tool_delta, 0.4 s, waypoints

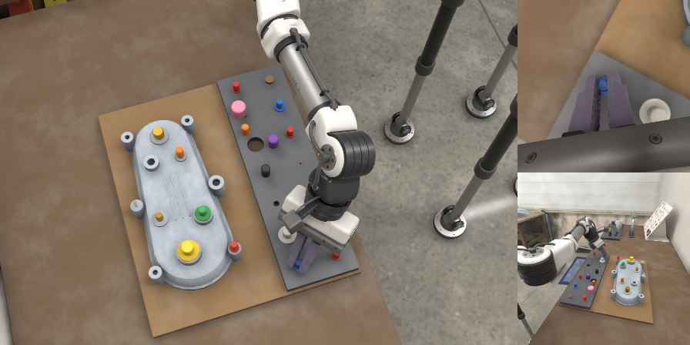R 51 1085 339, -28 85 -44, -84 0 54, 10. Base. Camera 1134, -1 91 42, 100 1 0

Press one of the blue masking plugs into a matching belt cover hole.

R504548457496500507490 B500500500
